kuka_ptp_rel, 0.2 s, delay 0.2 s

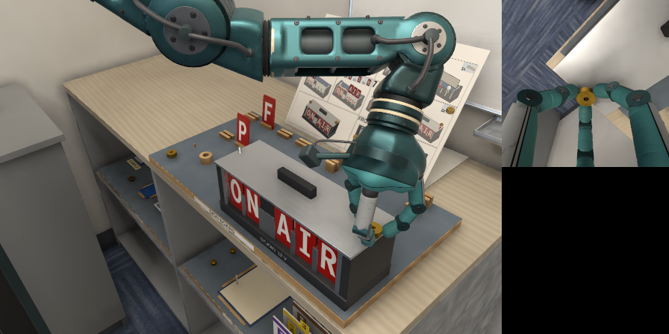R joints 24 45 44 -35 -108 -65, 503 -254 153, 0 1 -100, 81 58 1, 23, tips 0 -20 152, 18 10 152, -16 9 152. Torso joints 830. Base. Camera 220 -598 555, 25 78 -57, 94 -34 -6

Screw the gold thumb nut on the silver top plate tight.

PTP_REL {A1 0.65, A2 -6.29, A3 11.44, A4 3.79, A5 11.72, A6 -23.08}
GRIP(24.6)
SET_thumb({thumb_x 0.0, thumb_y 0.2, thumb_z -1.0})
